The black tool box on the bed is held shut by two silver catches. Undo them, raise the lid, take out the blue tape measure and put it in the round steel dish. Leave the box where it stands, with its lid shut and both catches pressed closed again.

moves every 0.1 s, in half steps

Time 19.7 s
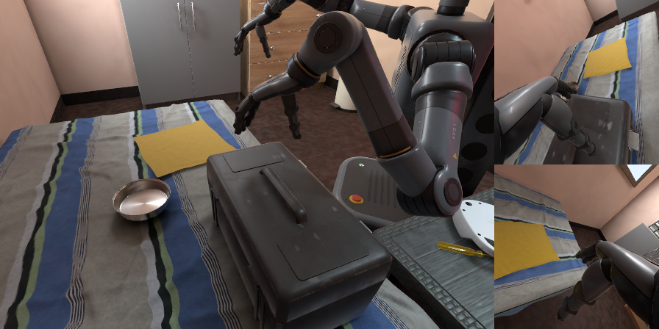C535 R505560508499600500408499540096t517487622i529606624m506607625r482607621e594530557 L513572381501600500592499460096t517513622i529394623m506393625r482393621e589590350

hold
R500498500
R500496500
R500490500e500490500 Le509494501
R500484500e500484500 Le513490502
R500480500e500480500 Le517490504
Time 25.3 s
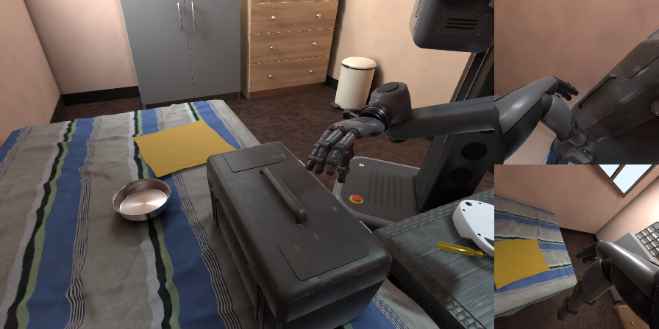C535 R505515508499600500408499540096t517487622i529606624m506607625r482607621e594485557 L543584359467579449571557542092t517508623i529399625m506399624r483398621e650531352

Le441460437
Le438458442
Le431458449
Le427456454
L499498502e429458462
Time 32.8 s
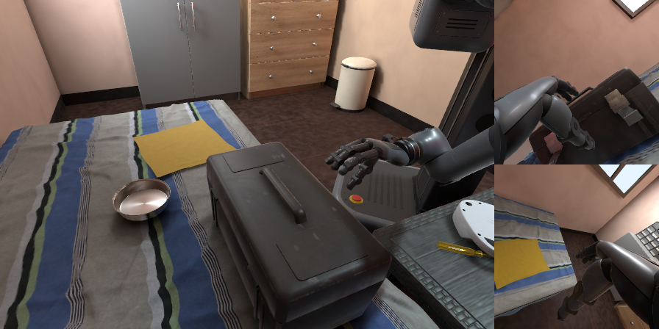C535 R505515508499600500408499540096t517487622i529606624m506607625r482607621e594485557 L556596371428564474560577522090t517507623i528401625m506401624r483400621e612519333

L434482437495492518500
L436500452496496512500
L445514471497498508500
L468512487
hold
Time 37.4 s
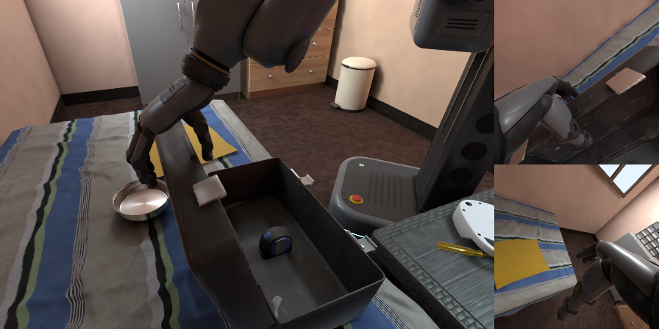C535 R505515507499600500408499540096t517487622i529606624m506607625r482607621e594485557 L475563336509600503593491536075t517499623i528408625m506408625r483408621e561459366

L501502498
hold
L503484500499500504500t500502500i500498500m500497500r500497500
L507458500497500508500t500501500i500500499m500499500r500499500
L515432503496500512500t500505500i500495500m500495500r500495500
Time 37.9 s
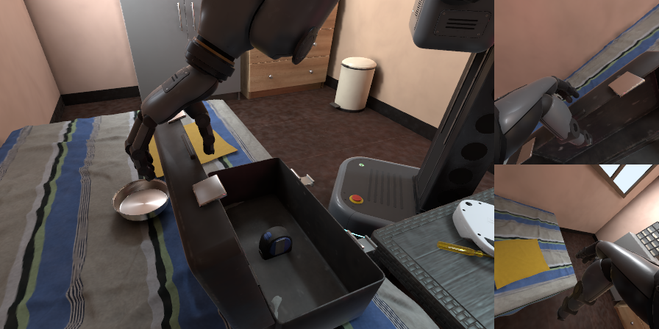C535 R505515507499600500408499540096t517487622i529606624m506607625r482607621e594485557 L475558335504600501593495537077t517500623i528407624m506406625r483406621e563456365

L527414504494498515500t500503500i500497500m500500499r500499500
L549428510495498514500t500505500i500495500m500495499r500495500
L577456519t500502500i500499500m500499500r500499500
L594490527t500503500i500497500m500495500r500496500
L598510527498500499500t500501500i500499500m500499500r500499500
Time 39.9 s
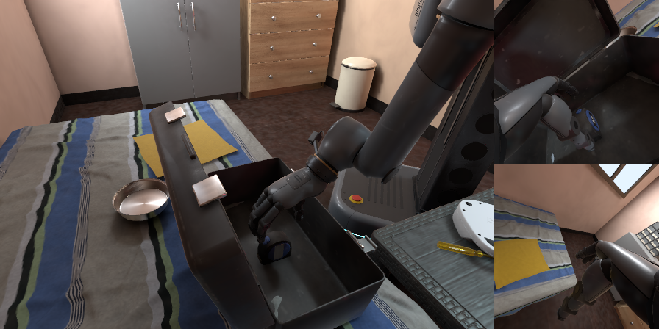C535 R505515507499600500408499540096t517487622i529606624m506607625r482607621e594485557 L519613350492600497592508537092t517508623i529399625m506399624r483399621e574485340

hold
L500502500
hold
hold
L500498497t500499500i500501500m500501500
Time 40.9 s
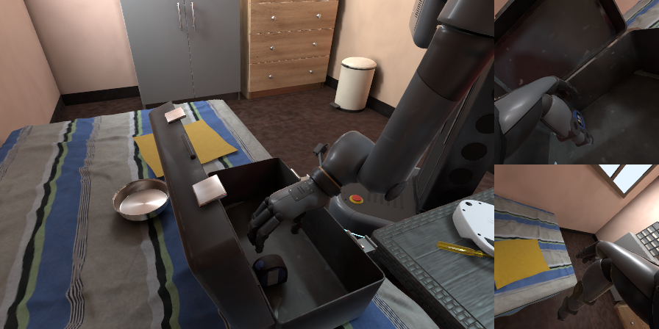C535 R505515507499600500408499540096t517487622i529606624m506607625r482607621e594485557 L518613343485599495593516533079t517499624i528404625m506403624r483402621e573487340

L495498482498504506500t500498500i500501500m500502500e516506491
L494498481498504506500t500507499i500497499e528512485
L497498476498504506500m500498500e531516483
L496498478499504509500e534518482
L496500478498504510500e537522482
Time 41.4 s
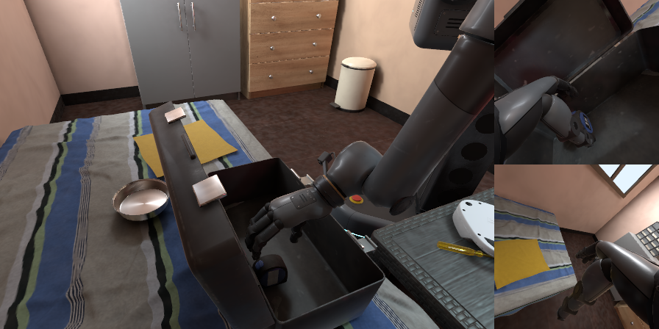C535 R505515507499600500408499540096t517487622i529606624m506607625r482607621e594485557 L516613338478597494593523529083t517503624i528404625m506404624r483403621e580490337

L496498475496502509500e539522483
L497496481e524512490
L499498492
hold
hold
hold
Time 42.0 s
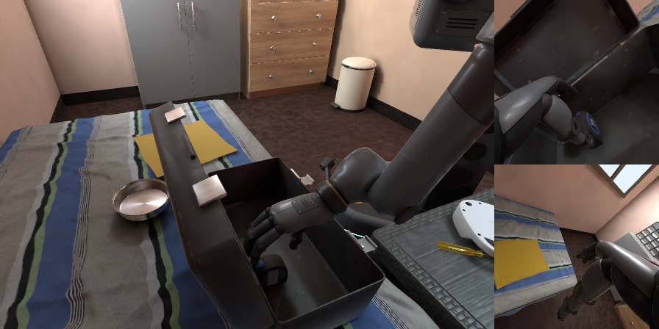C535 R505515507499600500408499540096t517487622i529606624m506607625r482607621e594485557 L516613335475597492592526528083t517503624i528404625m506404624r483403621e585493334

Le510506497
Le526510491
Le538516488
Le541520487
Le545526488
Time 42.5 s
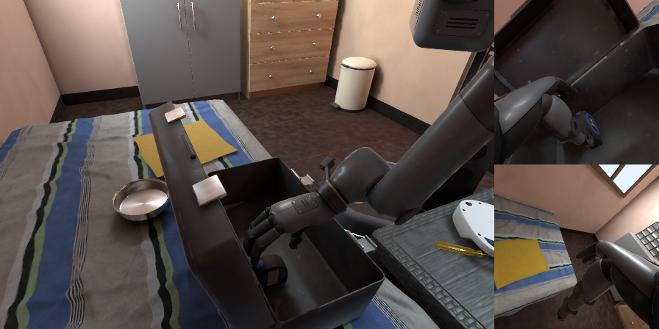C535 R505514507499600500408499540096t517487622i529606624m506607625r482607621e594485557 L516613335475597493593526528083t517503624i528404625m506404624r483403621e591497332

Le554532489
L501500498e557536491
Le555538495
L501500498e557544499
Le555542502
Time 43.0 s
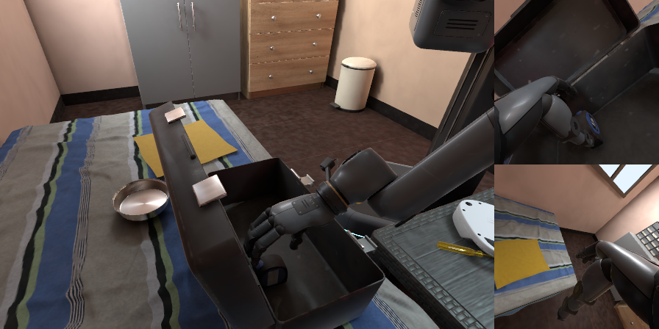C535 R505515507499600500408499540096t517487622i529606624m506607625r482607621e594485557 L516613335475597493593526528083t517503624i528404625m506404624r483403621e606506331

Le551546507
L500498500500504500500t500497500i500504500m500505500r500504500e548542509
L501496498497512500500t500491500i499510500r501509500e536530508
L501494498496522499500t500490500i500505500m500505500r501510500
L500492497494530498500t500497499i500504500m500505500r500504500e552548519
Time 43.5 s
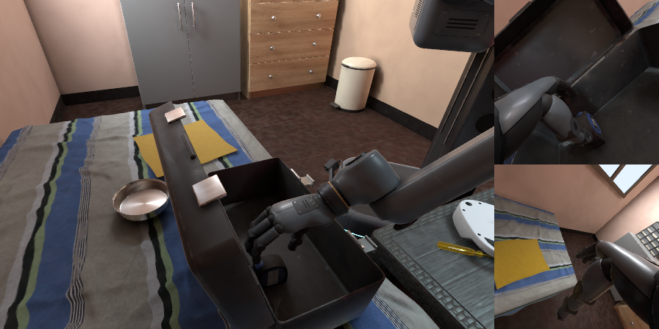C535 R505515507499600500408499540096t517487622i529606624m506607625r482607621e594485557 L516612335475597494595526519069t517495624i527411625m506408624r484411621e617515333

L501492496492534497500t500498499i500503500m500505500r500503500
L503492492492536497500t500495500i500505500m500502500
L505492493494536498500t500499500i500501500m500501500r500501500
L505494496494536498500t499500500i500501500m500501500
L502494497494536498500i500499500
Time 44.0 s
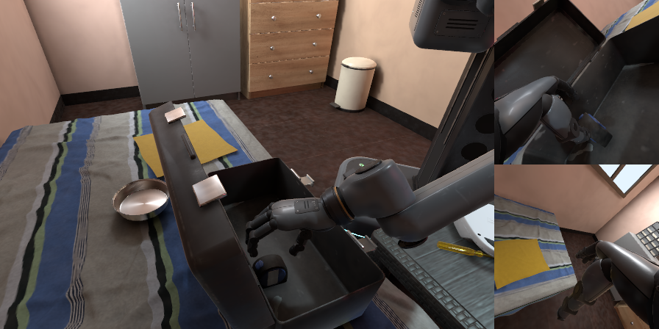C535 R505515507499600500408499540096t517487622i529606624m506607625r482607621e594485557 L516610334476597496596524485063t517492623i527414625m506413624r484413621e629535343

L500494497492538497500m500501500
L500496497492538497500
L500498497492536497500
L500498497494536498500
L501500496494538498500
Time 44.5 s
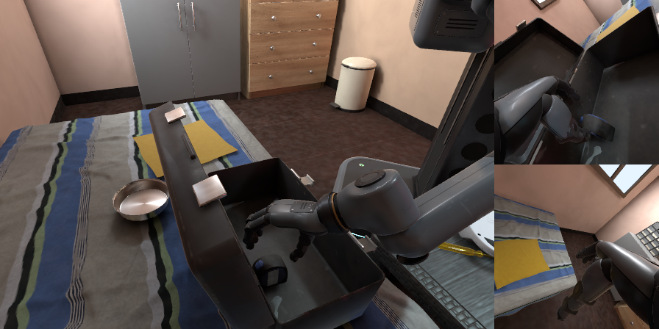C535 R505515507499600500408499540096t517487622i529606624m506607625r482607621e594485557 L516609333476597498585520452063t516493623i527414625m506413624r484413621e624538344

L502502497492538497500
L502504497492536497500
L500504497492536497500
L500506497492538497500
L501508498492536497500
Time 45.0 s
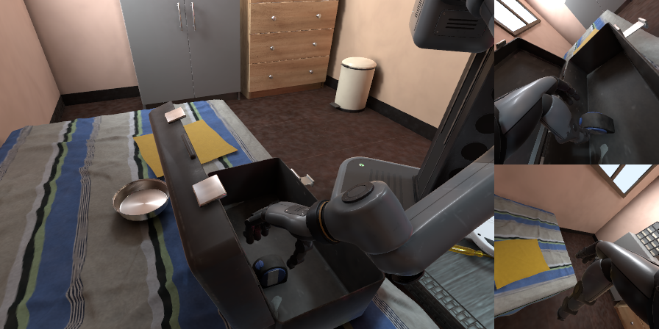C535 R505515507499600500408499540096t517487622i529606624m506607625r482607621e594485557 L517610333478598500566515426063t516493623i527414625m506413624r484413621e614537342

L500506497492536497500
L501506496492534497500
L502506497495528497500
L501504498497520498500
L498500499498510499500
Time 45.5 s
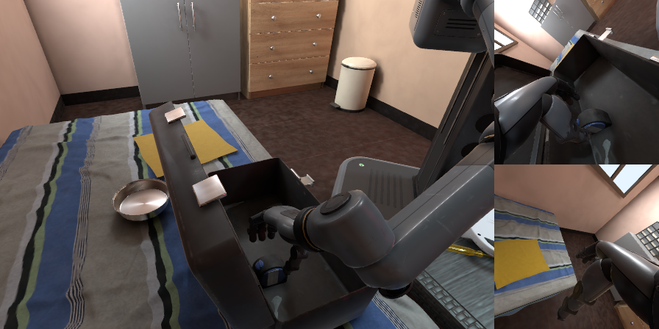C535 R505515507499600500408499540096t517487622i529606624m506607625r482607621e594485557 L517612332480598502540509409063t516493623i527414625m506413624r484413621e605535341

hold
hold
L502520504t500499500i500501500m500501500r500501500
L503540507t501496500i500502500r500502500
L504554505t500498500m500502500
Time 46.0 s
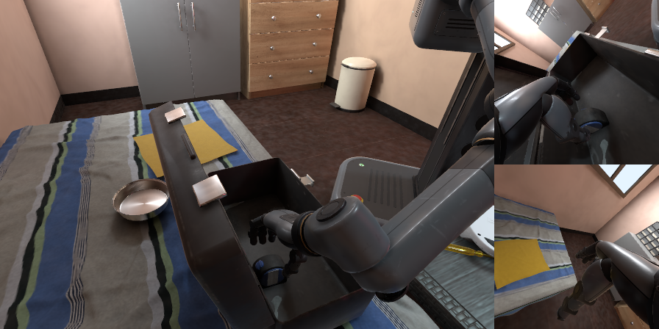C535 R505515507499600500408499540096t517487622i529606624m506607625r482607621e594485557 L518614332481598502539509408062t516493623i527414625m506414624r484414621e603537342

L500554503t500495500i500502500
L500546500t500500501i500501500
L500532500t500501500
L500516500
hold
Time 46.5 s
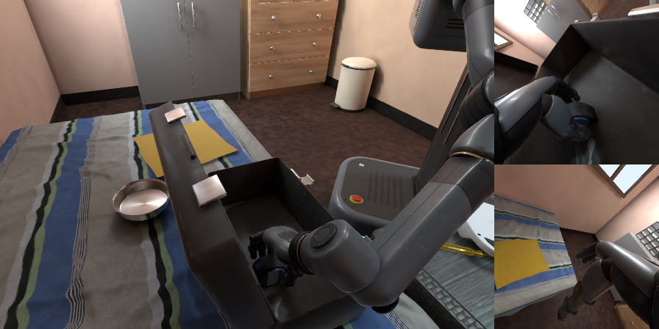C535 R505515507499600500408499540096t517487622i529606624m506607625r482607621e594485557 L518626333481598502539509408059t517491624i527416625m506415624r484415621e598542346

L500500500498500499500
Lt500497500i500503500m500503500r500503500
Lt500491500i499508500m500508500r501508500
Lt500488500i499512500m500512500r501512500
Lt500489500i499512500m500512500r501512500
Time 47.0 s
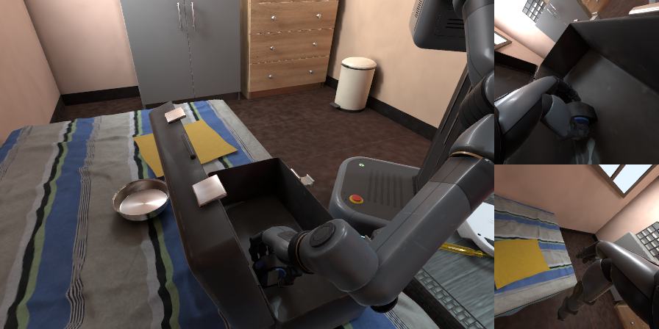C535 R505515507499600500408499540096t517487622i529606624m506607625r482607621e594485557 L518626333481598501539509408048t517486624i526421625m506421625r485420621e598542346

Lt500490500i499513500m500512500r501512500
Lt500491500i499506500m500505500r501506500
Lt500503500i500505500m500505500r500499499
Lt501495499i500504499m500501499r500503499
Lt501487497i499508498m500503499
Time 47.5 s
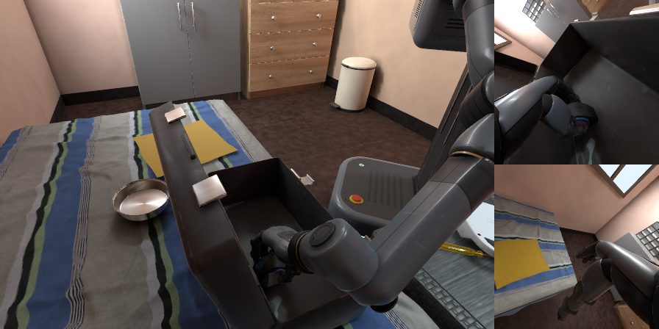C535 R505515508499600500408499540096t517487622i529606624m506607625r482607621e594485557 L518626333481598501539509408030t517479624i525434625m506432625r485430621e598542346

Lt502479495i499510497m500504498r500503499
Lr500503499
Lt502479494i499512496m500507498
Lt502479495
hold
Lt502480495
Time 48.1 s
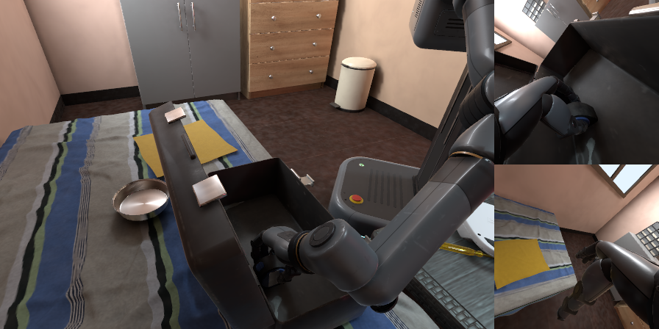C535 R505515507499600500408499540096t517487622i529606624m506607625r482607621e594485557 L518626333481598501539508408027t517477624i525435625m506433624r485431621e598542346

L502496501
L505478503502496501500
L504454508505492503500e542492488
L507424515507488507500
L510406521511482508500
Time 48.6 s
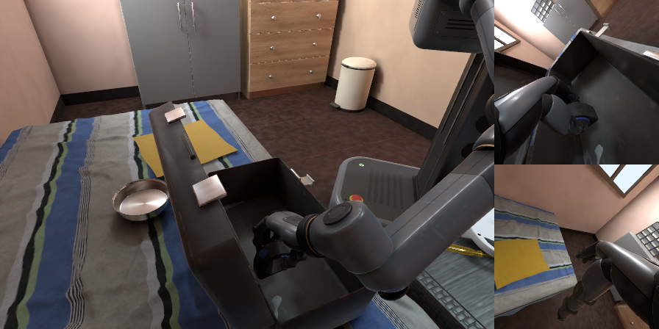C535 R505515507499600500408499540096t517487622i529606624m506607625r482607621e594485557 L519615335478598503545513412027t517477624i525435625m506433625r485431621e607540343

L507402525515478510500
L506408526516474511500
L502422528516470511500
L496432537519470511500
L488446552516470511500
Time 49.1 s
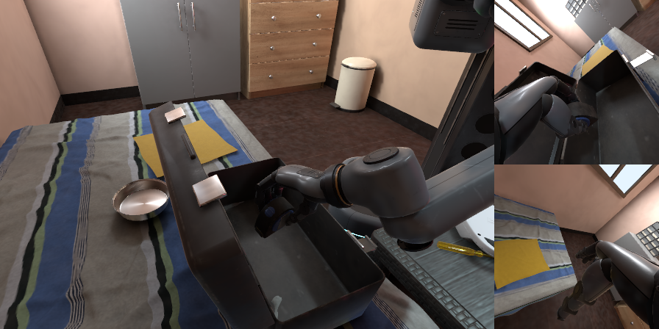C535 R505515507499600500408499540096t517487622i529606624m506607625r482607621e594485556 L518594344467594510564530429027t517477624i525435625m506433624r485431621e625535342

L478456570515470510500
L469470586511472508500e523512516
L465482595508474506500e504508508
L463490598507478505500
L463492594505480503500t500479495i499511497
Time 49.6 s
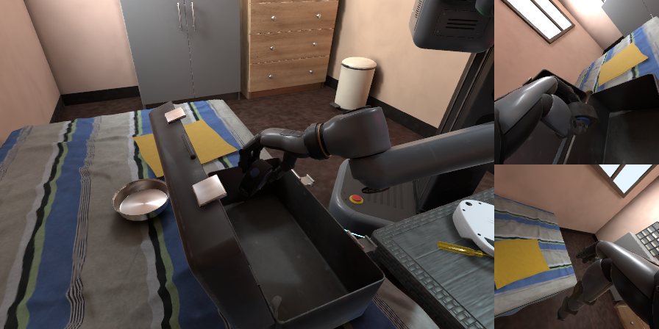C535 R505515507499600500408499540096t517487622i529606624m506607625r482607621e594485557 L509588367460591508578538450027t517477624i525435625m506433624r485432621e630536344

L472494571503486502500
L482496546502490501500
L489498534502494501500
L488498531502494501500e468470480
L486494534503494502500e449446472
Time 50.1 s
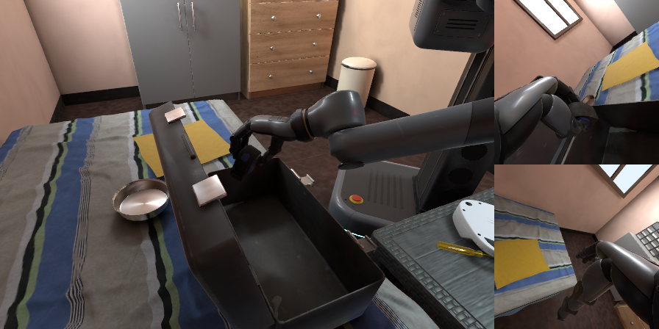C535 R505515507499600500408499540096t517487622i529606624m506607625r482607621e594485557 L504588379459591506582540458027t516478624i525435625m506433624r485431621e620527337

L486494537503494502500e411396460
L485496546503494502500
L479496558503488502500
L472496564502484501500
L456496562500478500500e415504521
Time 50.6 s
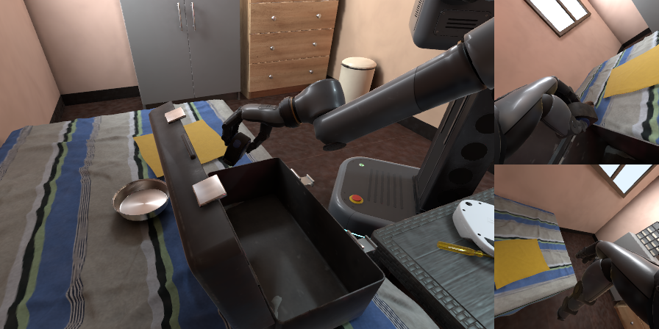C535 R505515508499600500408499540096t517487622i529606624m506607625r482607621e594485557 L497587393457590504585542468027t516478624i525435625m506433624r485431621e593504332

L440492568501472498500e432556528
L422494560500470493500
L409496546499470487500
L399494522498472486500
L398494502499474484500
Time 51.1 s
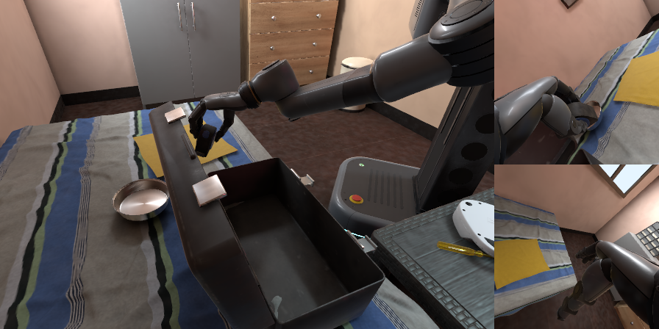C535 R505515508499600500408499540096t517487622i529606624m506607625r482607621e594485557 L474587402466594492594534492027t516478624i525435625m506433624r485431621e574519342

L394494487497474483500
L395494483497476483500e430520558
L395494483498476482500e429516567
L395494483498476482500t502479494e428516579
L393494482499476484500e426516592
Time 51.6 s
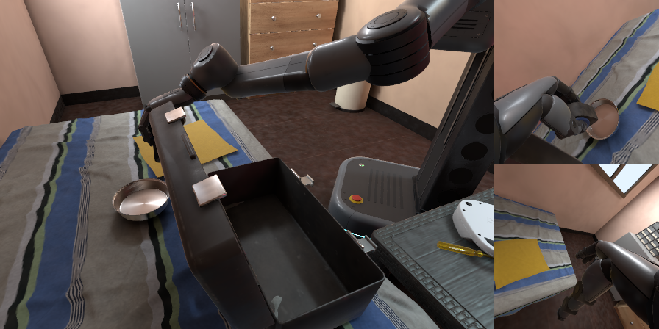C535 R505515507499600500408499540096t517487622i529606624m506607625r482607621e594485557 L447588396485598484597517514027t516478624i525435625m506433625r485431621e555524359

L395494483499476484500e426510609
L412496487498480486500e435502611
L434496493497486490500e449494601
L462496498498492496500e471494565
hold
